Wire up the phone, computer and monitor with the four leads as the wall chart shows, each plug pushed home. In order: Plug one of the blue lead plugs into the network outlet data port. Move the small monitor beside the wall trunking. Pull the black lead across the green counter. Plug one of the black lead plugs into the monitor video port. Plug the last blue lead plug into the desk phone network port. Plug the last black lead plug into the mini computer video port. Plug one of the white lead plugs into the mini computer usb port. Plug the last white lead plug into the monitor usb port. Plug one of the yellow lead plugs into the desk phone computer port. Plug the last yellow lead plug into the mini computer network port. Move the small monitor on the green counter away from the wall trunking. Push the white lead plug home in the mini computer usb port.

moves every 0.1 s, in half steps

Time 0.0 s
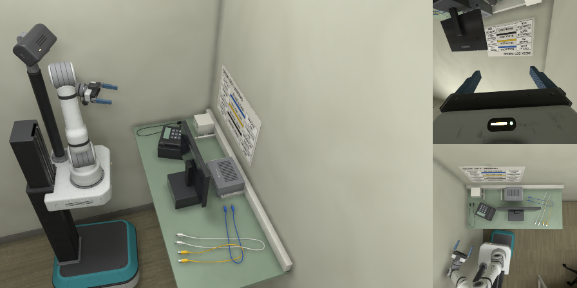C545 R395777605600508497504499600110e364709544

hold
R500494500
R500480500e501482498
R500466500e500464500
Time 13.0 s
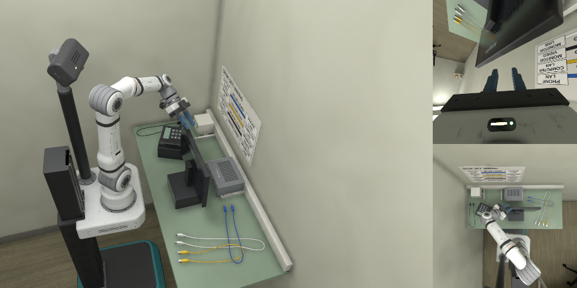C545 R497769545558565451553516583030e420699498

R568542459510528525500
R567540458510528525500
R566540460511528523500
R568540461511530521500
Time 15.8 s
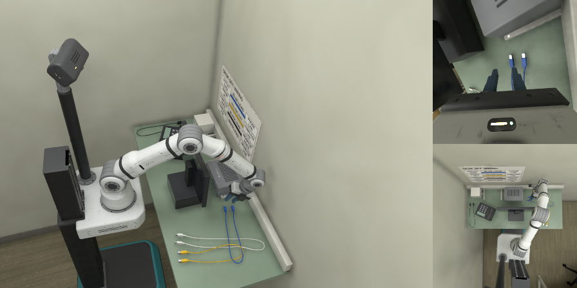C545 R548846503459590511591541508030e497739495

R498550510
R498526506
R499508502
hold
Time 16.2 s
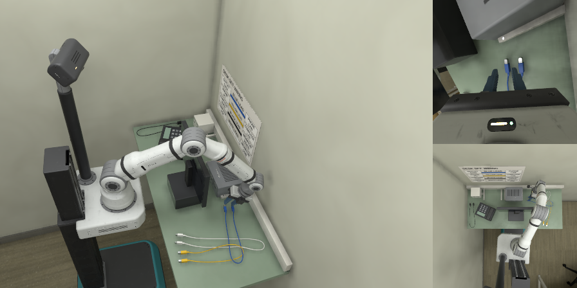C545 R548853504459590510591541508030e500742496

hold
R494520498500494500487
R489542494500490500500
R491544495499492502500
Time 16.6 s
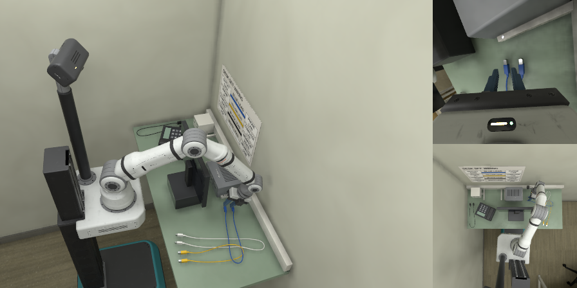C545 R547858504458590509591541511023e501744496

R497532497500494500500
R498522499
R498516499
hold
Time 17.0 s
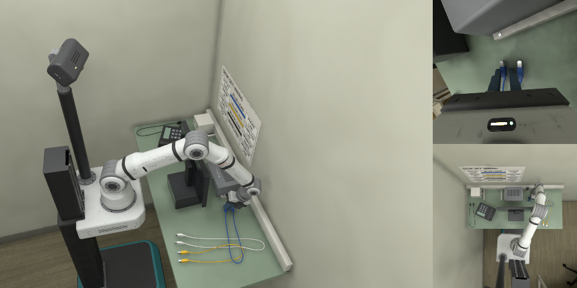C545 R547863504458590508590541514017e503747496

hold
R494506500
R490504498
R487504500
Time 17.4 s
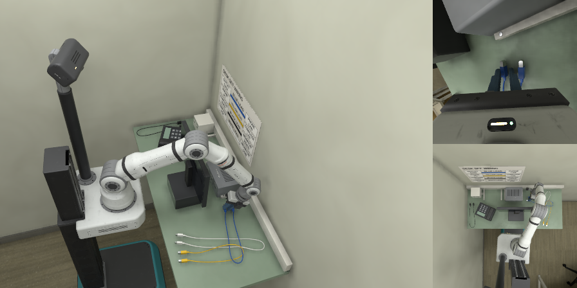C545 R546863503458590508590541514017e502746496

R490506498
R492506499
R492504499
hold
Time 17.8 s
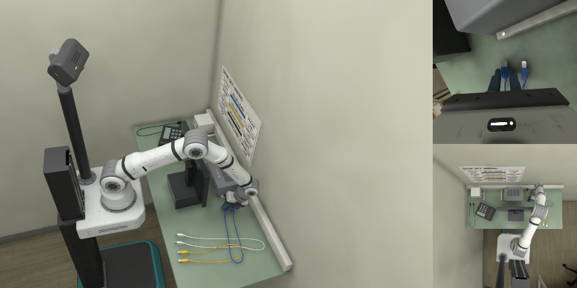C545 R544863503459591508591540514017e502745496

hold
hold
R494504500499500502497
R494504500499500502496
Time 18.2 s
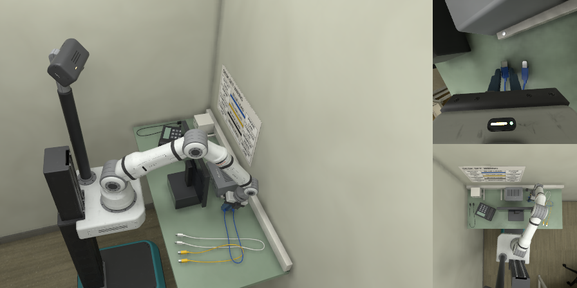C545 R544863503459591507591540514017e501745496

hold
R494504500501502503509
hold
R496504500499500502497
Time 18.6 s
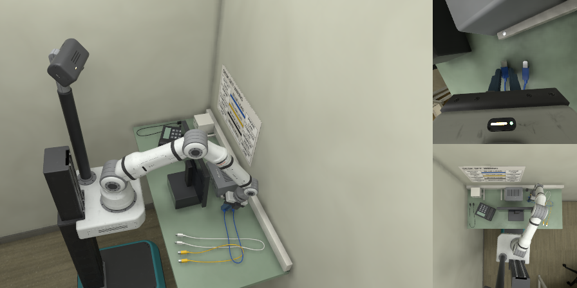C545 R544863503459591508591540513016e501745496

R496504500500500494509
R497506501504500478500
R497508501505500468500
R500508500507500464497
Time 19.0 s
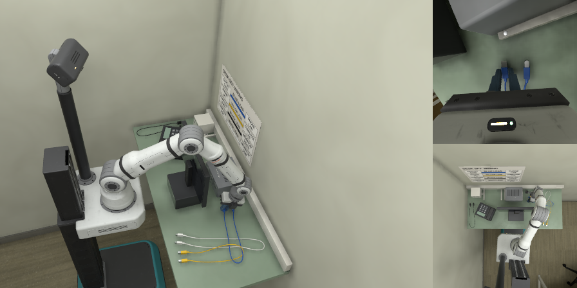C545 R543864503475596510596523514014e497739495

R501508503507500464500
R501508503507500464500
R501506503503500474500
R502504501502500488496
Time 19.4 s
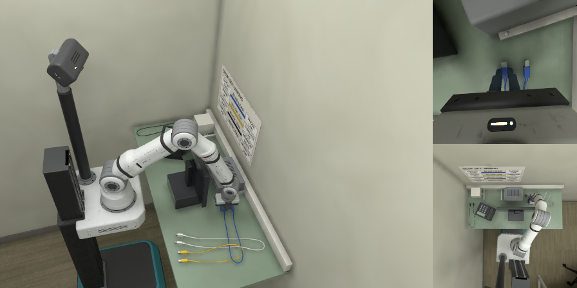C545 R544865503498599514599500515013e491731494

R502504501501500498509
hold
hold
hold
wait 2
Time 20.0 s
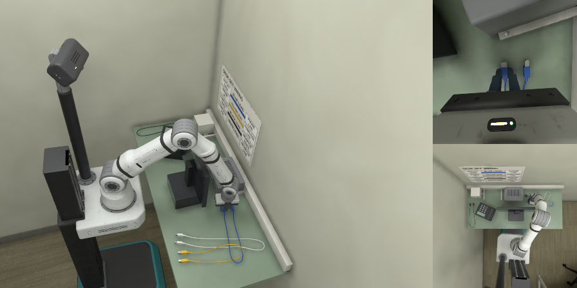C545 R544865503498599514599500515013e491731494

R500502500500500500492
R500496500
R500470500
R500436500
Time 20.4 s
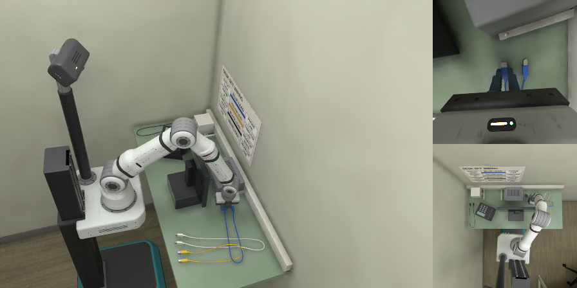C545 R544860503498599514599500515013e489729494

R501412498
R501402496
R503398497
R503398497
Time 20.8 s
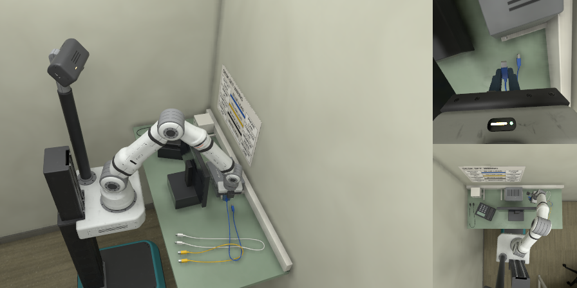C545 R544839503498599514599500515013e478719494

R503398497
R504398495
R504398495502502501500
R503398497504506501500
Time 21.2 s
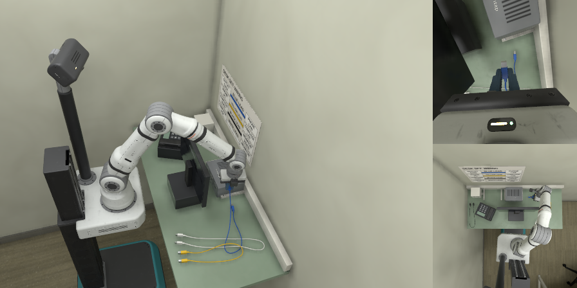C545 R545816502498599515599500513012e467712493

R505400498508514501500
R508400496514520503500
R507398494516522502500
R507398492517522500500
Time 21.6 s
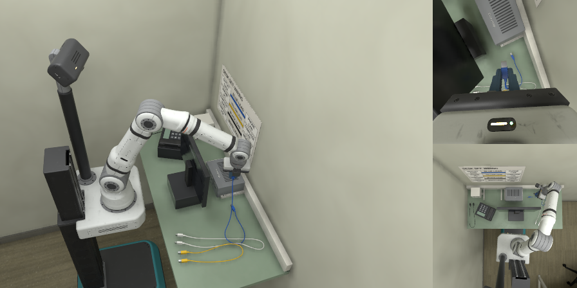C545 R546794501500597525600500499012e459708491

R507398492515522499500
R509400488515522499500
R510400484515522499500
R511400483516522497500
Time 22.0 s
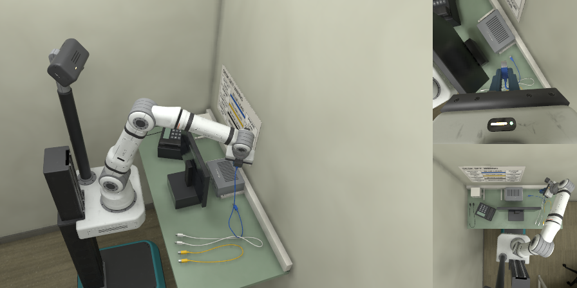C545 R548771498506593535598500482012e453706489

R511400481516522497500
R511402481516522497500
R512402479515522495500
R512402479515522495500
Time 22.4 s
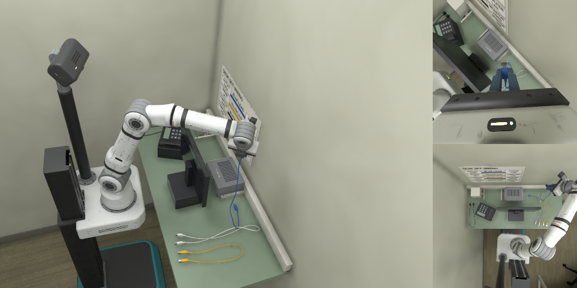C545 R551750493516588544594500466013e451705486

R509400480515522495500
R512400479515524493500
R512400479514524492500
R510400478514522492500
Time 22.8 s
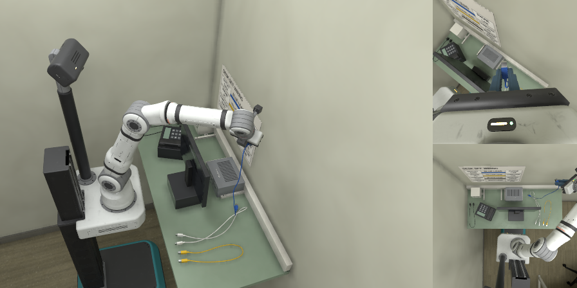C545 R553727489528582549586500450013e450705484

R511402481514522492500
R512402479514522492500
R512402479512522490500
R512402479512522490500
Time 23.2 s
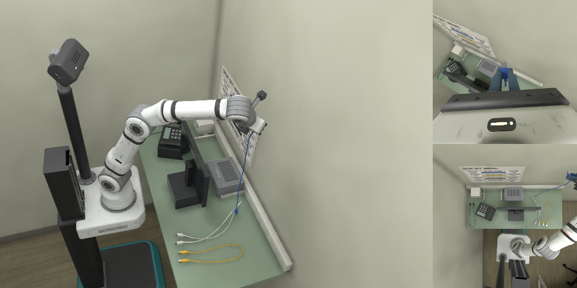C545 R556705484542575551577500436013e453706481

R511404481510518491500
R511416481507514492500
R509452488
R503484497503502499500
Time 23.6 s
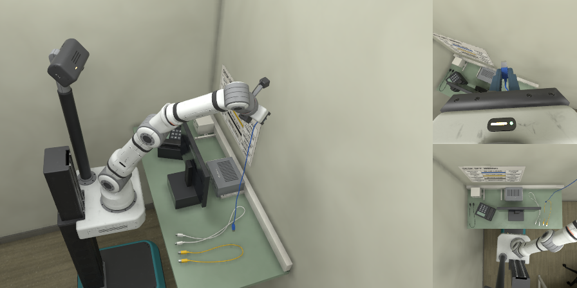C545 R557691481549571551571500430013e463712475

hold
hold
hold
hold
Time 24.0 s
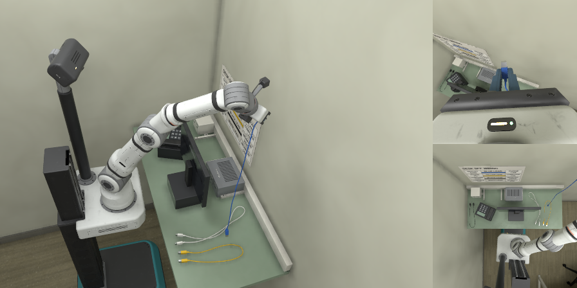C545 R557691481549571551571501430013e464712475

hold
R500500500
hold
hold
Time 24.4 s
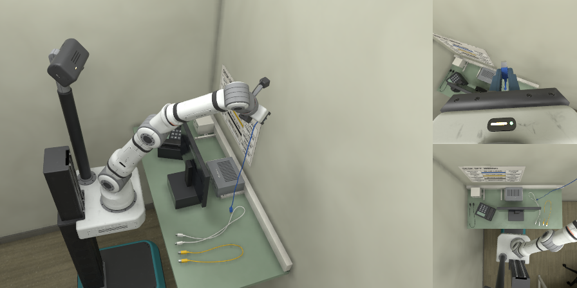C545 R557691481549571551571501430013e464712475

hold
hold
hold
hold
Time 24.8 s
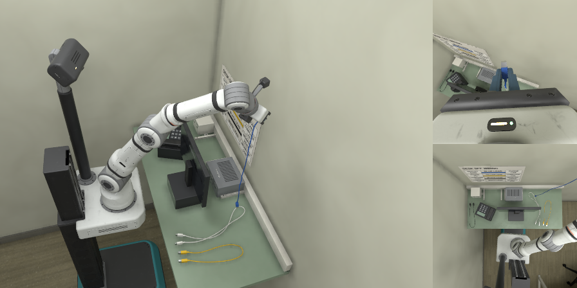C545 R557691481549571551571500430013e464712475

hold
hold
hold
hold
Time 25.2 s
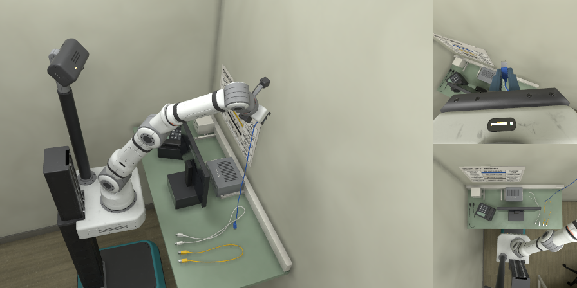C545 R557691481549571551571500430013e464712475

hold
hold
hold
hold
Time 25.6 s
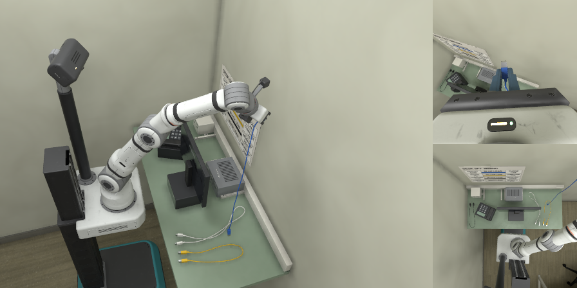C545 R557691481549571551571500430013e464712475

hold
hold
hold
hold
